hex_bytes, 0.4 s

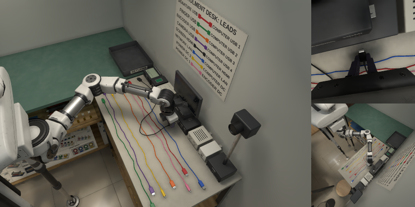R 86 944 686, 16 98 7, 45 -1 -90, 20. Base. Camera 976, 0 75 66, 100 -1 0

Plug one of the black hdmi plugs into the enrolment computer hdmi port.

8CD80B822800800800FF9800800800
